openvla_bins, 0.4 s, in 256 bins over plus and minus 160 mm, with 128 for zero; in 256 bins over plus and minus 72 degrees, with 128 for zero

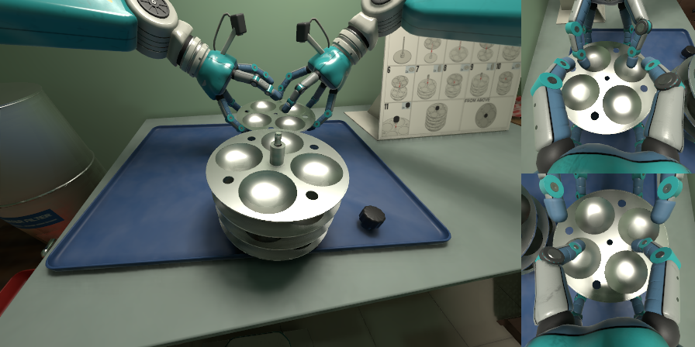R 78 -142 391, -60 63 50, 49 -20 85, 84, tips 0 -49 123, 49 0 123, 0 49 123, -50 0 123. L -6 -147 377, 78 41 47, 50 4 -87, 114, tips 0 64 123, 63 0 123, 0 -64 123, -64 0 123. Base. Head -6 42. Camera 257, 0 -74 -67

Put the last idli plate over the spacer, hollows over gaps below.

128 115 116 128 128 128 171 128 128 128 128 128 128 128 128 129 128 128 128 128 115 117 128 128 128 231 128 128 128 128 128 128 128 129 128 128 128 128 128 128 128 128 128
